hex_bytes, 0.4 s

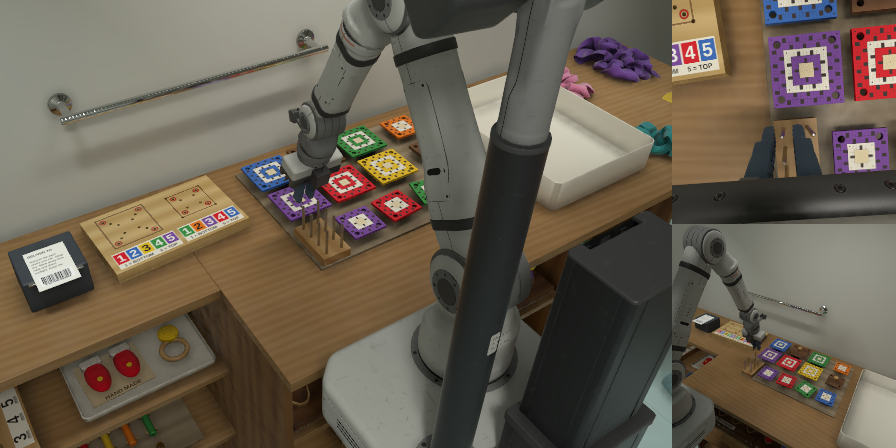R -46 877 1140, -17 95 25, 83 0 55, 17. Base. Camera 994, 1 64 77, 100 -2 0

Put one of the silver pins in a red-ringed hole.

7657E89B8800800800D81800800800
